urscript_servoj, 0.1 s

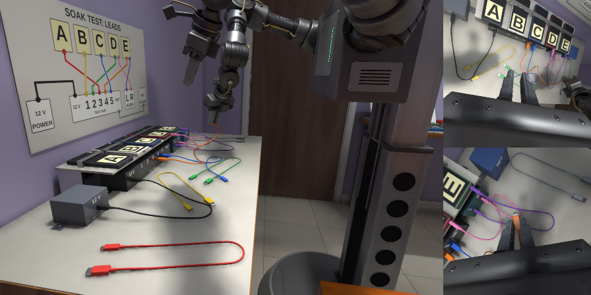R joints 111 -8 -133 108 -69 -4 66, 511 -126 130, 34 -36 -87, -72 -69 1, 12. L joints 112 51 -93 129 -71 0 -6, 501 236 304, 39 -28 -87, 0 -95 31, 14. Torso joints 732. Base. Camera 314 873 321, 15 -95 -29, -99 -16 2
servoj([1.9305, -0.1459, -2.3174, 1.8782, -1.1970, -0.0757, 1.1579]) # right
rq_move(228) # right
servoj([1.9570, 0.8974, -1.6220, 2.2526, -1.2415, -0.0054, -0.1032]) # left
rq_move(223) # left
set_torso([0.732])
set_base([0.000, 0.000, 0.0000])

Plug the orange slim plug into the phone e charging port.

servoj([1.9084, -0.0580, -2.2994, 1.8579, -1.1492, -0.2279, 0.8206]) # right
rq_move(234) # right
servoj([1.9585, 0.8963, -1.6215, 2.2522, -1.2425, -0.0037, -0.1022]) # left
